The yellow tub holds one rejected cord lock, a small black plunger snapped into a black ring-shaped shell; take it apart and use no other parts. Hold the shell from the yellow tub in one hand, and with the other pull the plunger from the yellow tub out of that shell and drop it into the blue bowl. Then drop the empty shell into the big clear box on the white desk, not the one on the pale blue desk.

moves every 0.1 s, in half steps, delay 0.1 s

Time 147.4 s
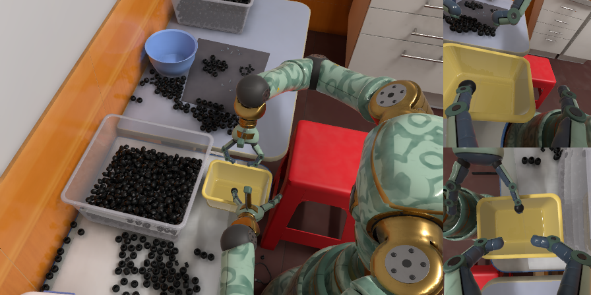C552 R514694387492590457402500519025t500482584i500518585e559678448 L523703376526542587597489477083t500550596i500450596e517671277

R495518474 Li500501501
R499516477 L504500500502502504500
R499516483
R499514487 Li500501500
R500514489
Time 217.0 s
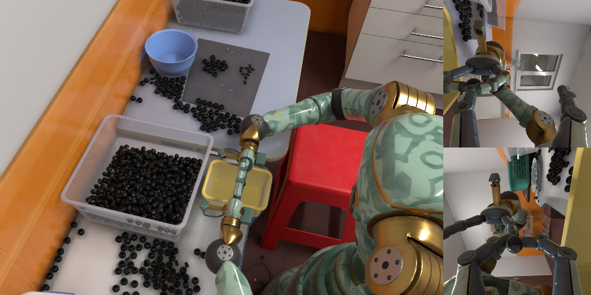C552 R514695374481500402500600500006t500491589i500507584e580697442 L514683374520487597497401487083t500550596i500455599e533694276

hold
Li500492496
Li500492496
R503500516 Li500491495
R503500518 L497500482i500490495
hold
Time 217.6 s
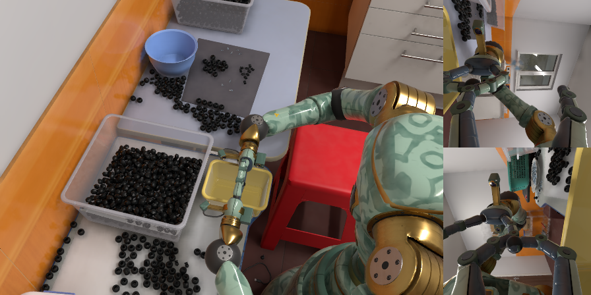C552 R514695374481500402500600500005t500491590i500507584e580697442 L514683375520486597497401487083t500550596i500454598e533695276

R504500520 L496500480i500489495
Li500489494
R502498499500500500500 L502498499500500500500
Li500488494
Rt500522473i500476475 Li500489495
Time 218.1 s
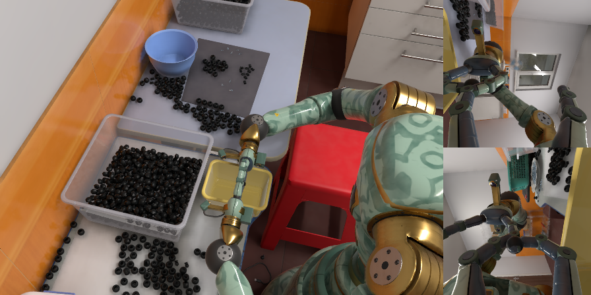C552 R514695374481500402500600500003t500493588i500508584e580697442 L514683375520484597497401484083t500550596i500453597e534696277

Li500489495
hold
hold
Li500488495
L499500494
